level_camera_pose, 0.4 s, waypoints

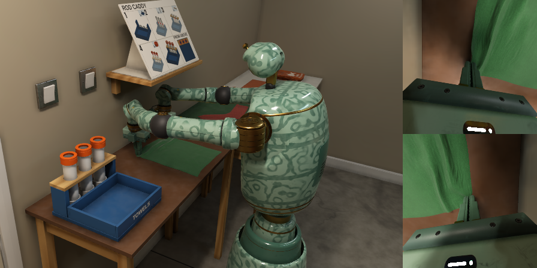R -137 790 1673, 0 99 -13, -90 6 44, 2. L -230 790 1477, 8 99 9, 92 -4 -38, 2. Base. Camera 805, 3 42 91, 100 -7 0
R466698668500599487410506544002 L443698619508599509592496462002 B500500500

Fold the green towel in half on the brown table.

R470693667500599487410506544001 L446693618508599508592496462000
